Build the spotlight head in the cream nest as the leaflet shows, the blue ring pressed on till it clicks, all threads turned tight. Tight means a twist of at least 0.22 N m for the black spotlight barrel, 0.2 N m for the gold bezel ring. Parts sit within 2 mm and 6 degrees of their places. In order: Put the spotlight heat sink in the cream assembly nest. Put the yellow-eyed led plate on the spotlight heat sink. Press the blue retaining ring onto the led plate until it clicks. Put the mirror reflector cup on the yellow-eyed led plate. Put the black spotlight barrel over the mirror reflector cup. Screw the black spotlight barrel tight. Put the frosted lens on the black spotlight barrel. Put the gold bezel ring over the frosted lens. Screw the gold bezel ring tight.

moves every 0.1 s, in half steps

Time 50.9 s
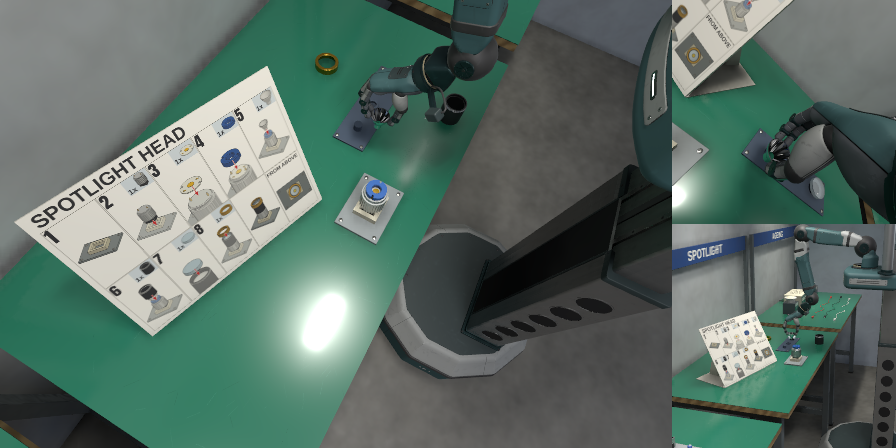C566 R540662381500600501411500546035t515520624i524569625m507571625e553522378

R493472381498468500500
R493472381498466498500
R493474383498466500500t502505499
R494478389498466500500
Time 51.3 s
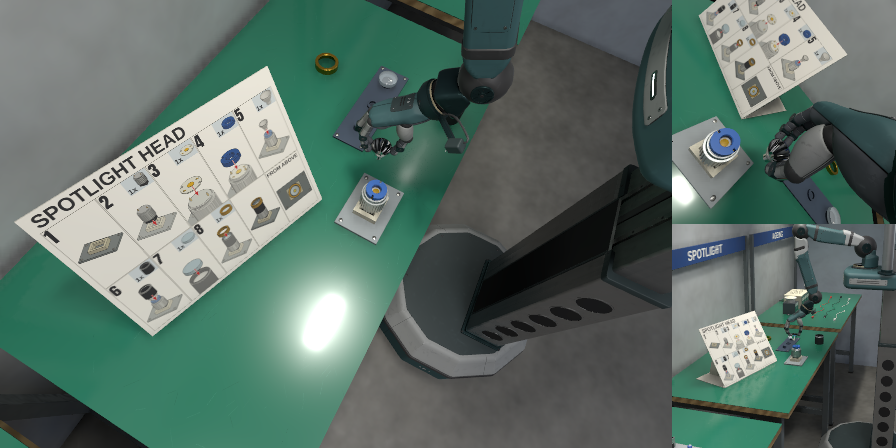C566 R538656358500600500403500523035t515521624i524569625m507571625e547517359

R495486401498470500500
R497506433498482500500
R498524468498492500500
R500522490
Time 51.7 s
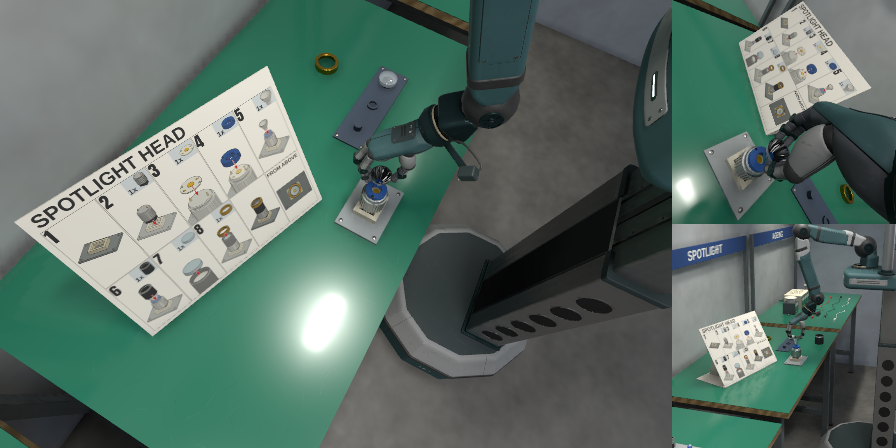C566 R538656344500600500400500509035t516521624i524569625m507571625e545518347

Rt499505499i499497500
hold
R500500498
hold
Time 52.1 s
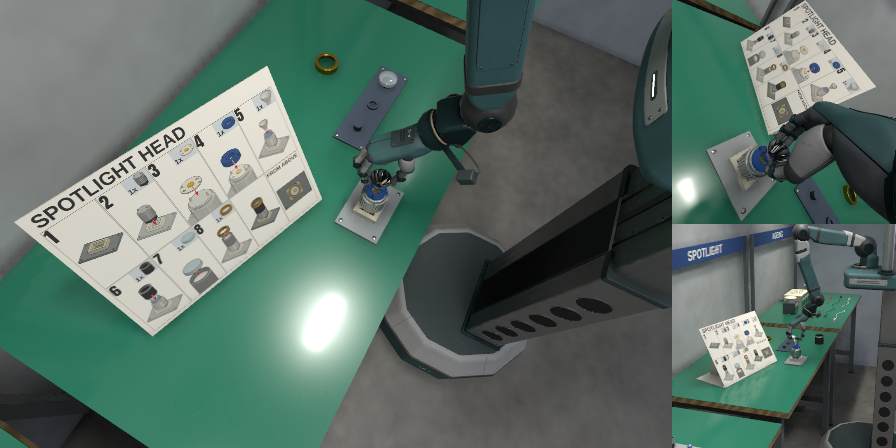C566 R538657343500600500400500509035t515520624i524569626m507571625e545519347

hold
hold
R500500500
R500502500
R500502500500498502500
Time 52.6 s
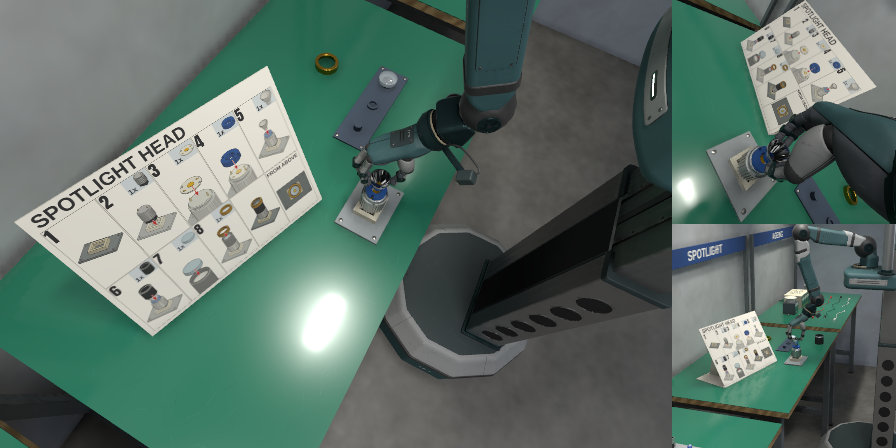C566 R538658343500600500400500509035t515520624i524569626m507571625e545519347

R500504500
R500508500
R500510500
R500512500
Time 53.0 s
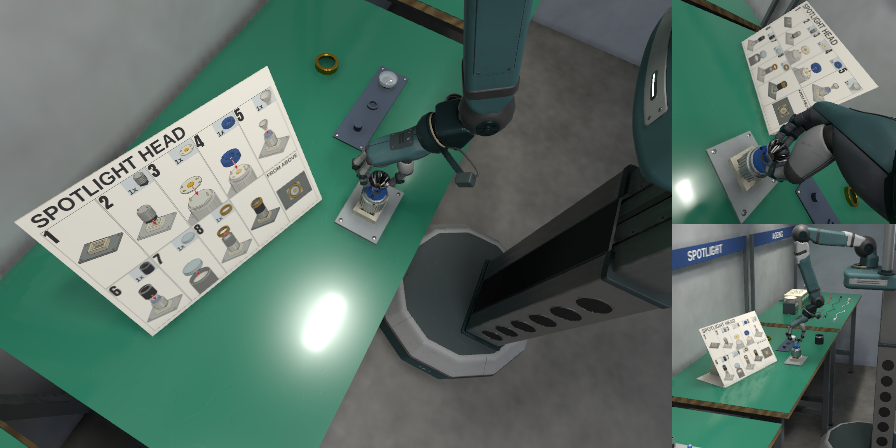C566 R538659343499600500400499508035t515520624i524569626m507571625e544521347

R500514500
R500514500
R500510500500500502500
hold
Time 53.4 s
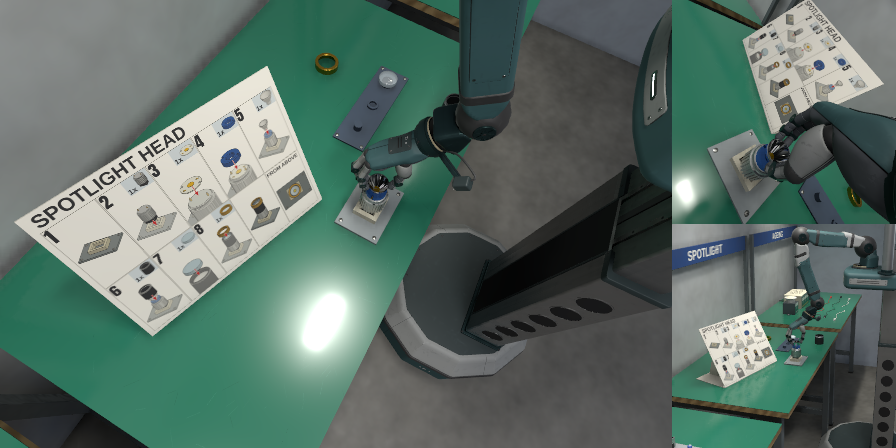C566 R537662343499600500400499508035t515520624i524569626m507571625e544524347

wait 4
Rt500502500i500499500m500499500
Rt500499500i500499500m500499500
Rt500498500i500502500m500502500
Rt500496500i500504500m500505500
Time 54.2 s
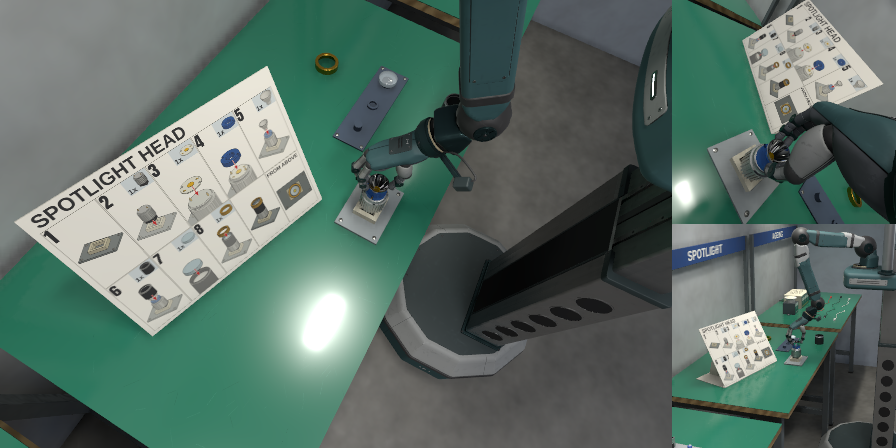C566 R538662343498600500400498508036t515519624i524569626m507571626e544524347

Rt500490500i500514500m500512500
Rt500485500i500519500m500517500
Rt500489500
Ri500507499
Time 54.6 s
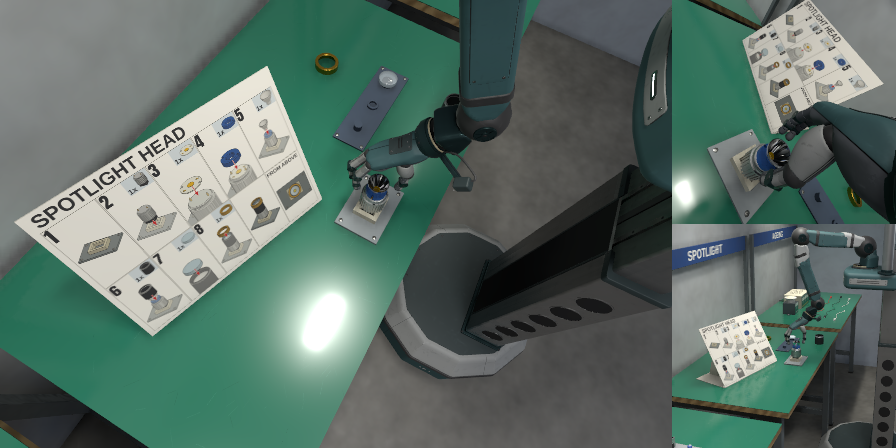C566 R538662343498600500400498508067t515506624i524588626m507588626e544525347

hold
hold
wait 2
R500486502
R500460502
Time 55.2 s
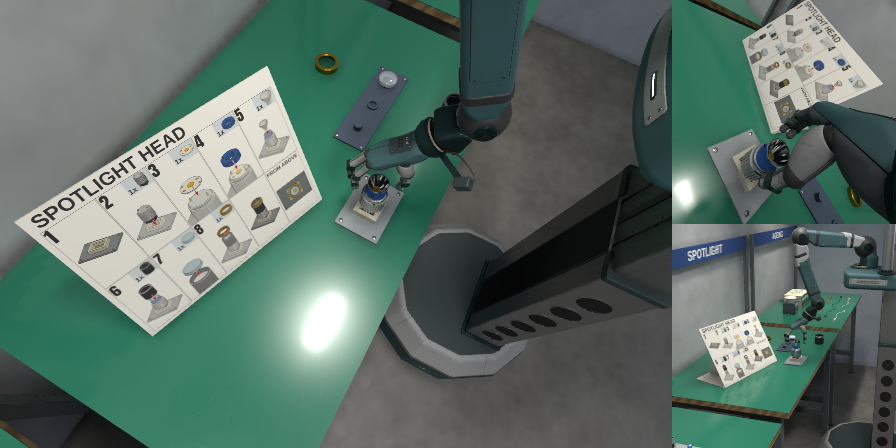C566 R538661343498600500400498508071t515504624i524590625m507590625e544524347

R514454520500506500500
R538470549500518498500
R556492575500528498500
R562506586500532500500
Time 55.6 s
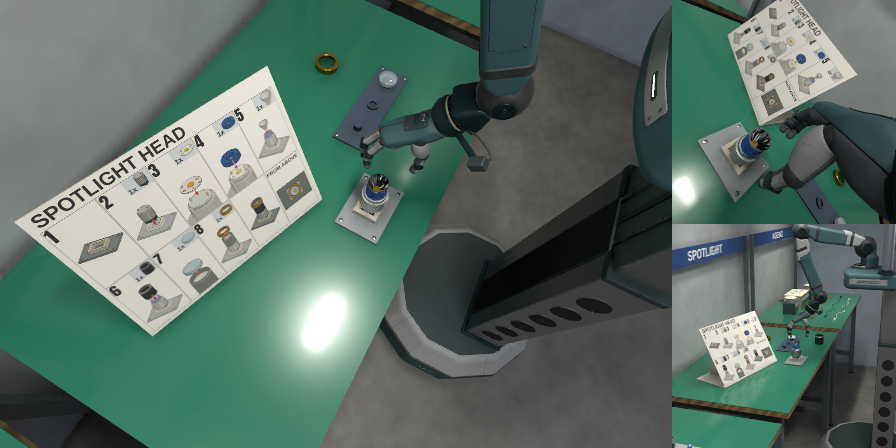C566 R544654352499600500402499519071t515504624i524590625m507590625e546518355

R567512589500534500500
R566514587502536500500
R566516587500538498500
R564516585500538498500
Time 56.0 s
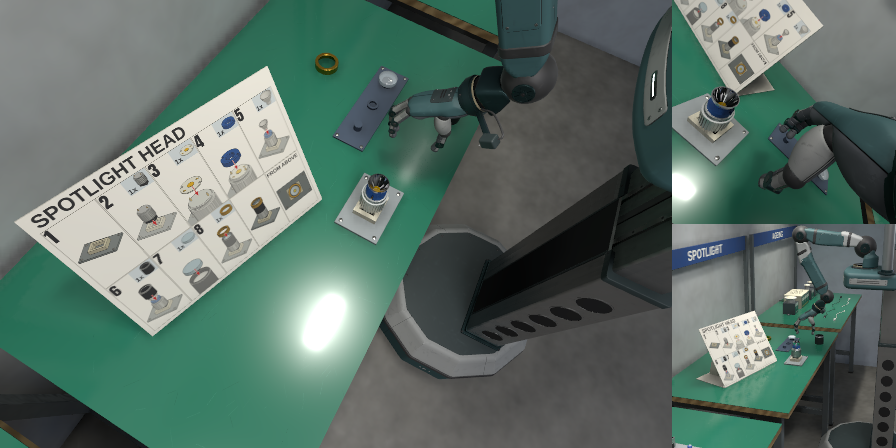C566 R558657369499600500410499544071t515504624i524590625m507590625e552525376

R562514584502538500500
R561512582502536500500
R563512581502538498500
R563512581500538498500
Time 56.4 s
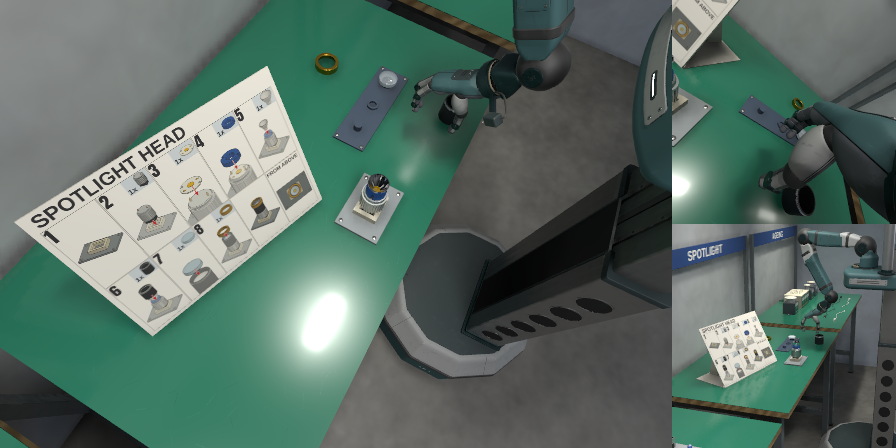C566 R570660385500600500425500566071t515504624i524590625m507590625e564529396

R561514582500538500500
R564514583502536500500
R565516581502536498500
R563520579500534498500
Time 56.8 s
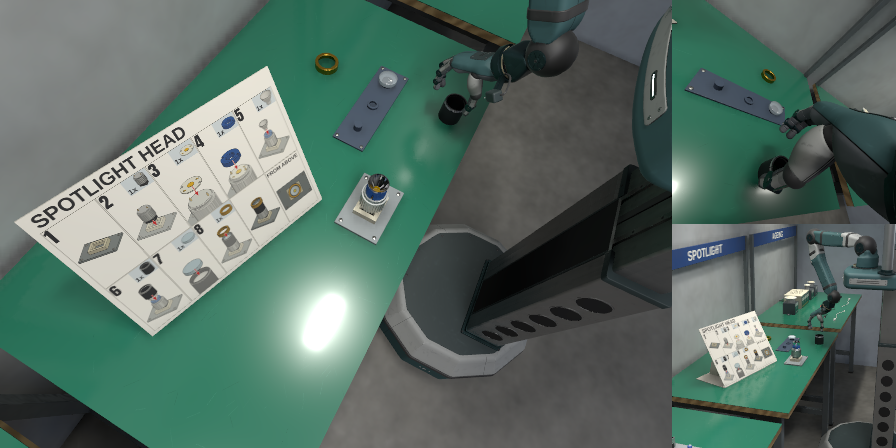C566 R583663401500600500445500584071t515504624i524590625m507590625e581530411

R549526562500526500500
R527534533502514500500
R511530512
hold
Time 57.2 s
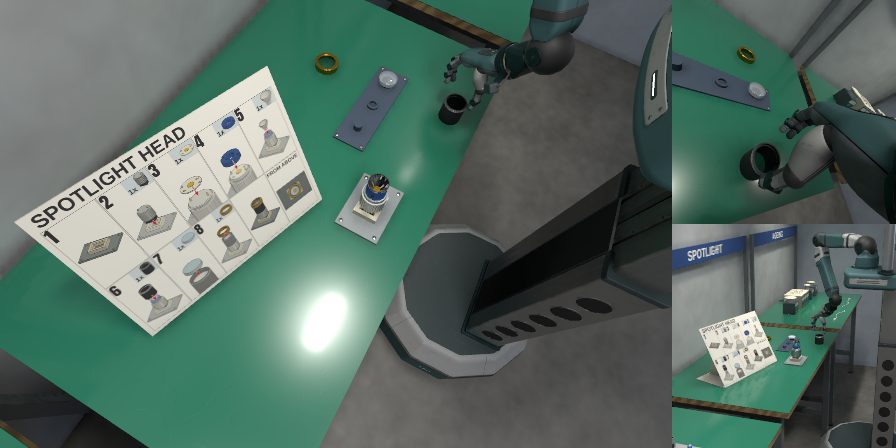C566 R589669410500600500456500590071t515504624i524590625m507590625e590535416

hold
R502500500
hold
hold
hold
